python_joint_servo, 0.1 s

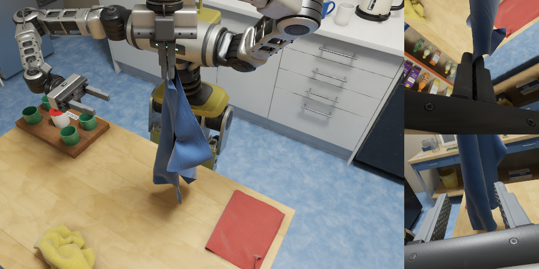R joints 80 75 -90 123 -7 41 -95, 349 -93 1130, 0 100 -8, 100 0 0, 55. L joints 146 31 -102 84 -54 109 79, 390 160 1334, 17 6 -98, -44 90 -2, 2. Torso joints 448. Base. Camera 833 422 1691, -64 -27 -72, -40 92 1
right.servo_j([1.395, 1.305, -1.575, 2.154, -0.117, 0.708, -1.660])
right.gripper.move(0.055)
left.servo_j([2.550, 0.545, -1.784, 1.469, -0.940, 1.905, 1.384])
left.gripper.move(0.002)
torso.move(0.448)
base.move(0.000, 0.000, 0.000)

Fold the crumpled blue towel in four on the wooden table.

right.servo_j([1.384, 1.307, -1.568, 2.163, -0.102, 0.693, -1.679])
left.servo_j([2.560, 0.512, -1.826, 1.407, -0.899, 1.941, 1.510])
left.gripper.move(0.000)
